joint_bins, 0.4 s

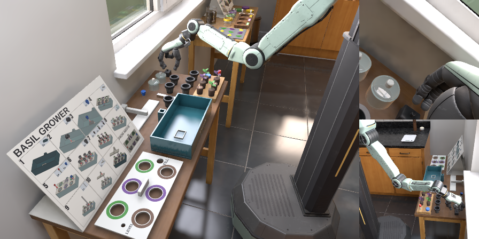R joints 36 29 78 15 -69 -23, 670 -350 57, 5 -1 -100, 97 -25 5, 43, tips 20 25 149, 30 87 150, 8 88 150, -13 49 80. Torso joints 643. Base. Camera 539 1018 730, 5 -80 -60, -100 -5 -1

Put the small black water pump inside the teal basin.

127 131 107 129 145 124 95 128 128 128 128 128 128 128 128 128 128 128 128 128 128 128 128
